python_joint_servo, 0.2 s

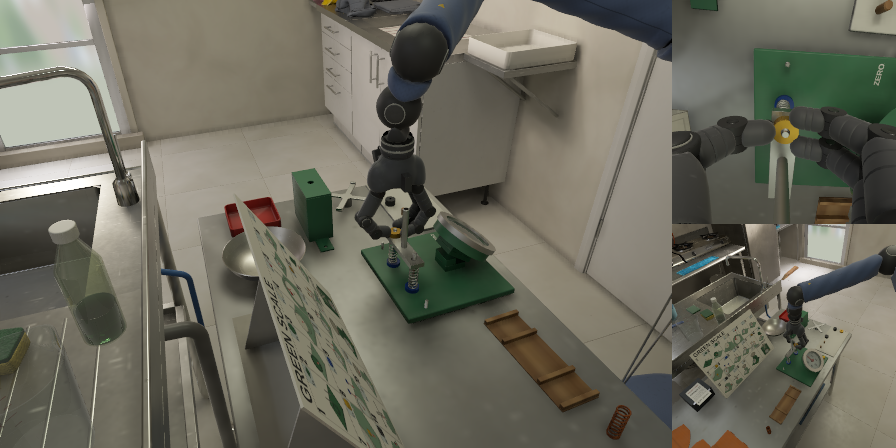R joints 117 41 -123 98 -73 18 -37, 802 -311 92, 0 0 -100, -100 -2 0, 12, tips 0 -19 158, 15 14 160, -15 17 160. Torso joints 568. Base. Camera 1149 415 650, -25 -79 -55, -95 32 -3
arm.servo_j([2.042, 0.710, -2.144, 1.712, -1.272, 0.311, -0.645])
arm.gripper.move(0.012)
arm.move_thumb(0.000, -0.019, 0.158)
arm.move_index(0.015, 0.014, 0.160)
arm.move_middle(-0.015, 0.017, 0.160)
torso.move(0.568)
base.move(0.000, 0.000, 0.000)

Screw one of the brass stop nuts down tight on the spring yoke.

arm.servo_j([2.029, 0.714, -2.125, 1.708, -1.286, 0.305, -0.511])
arm.gripper.move(0.000)
arm.move_thumb(0.000, -0.002, 0.147)
arm.move_index(0.015, -0.002, 0.151)
arm.move_middle(-0.015, -0.002, 0.150)
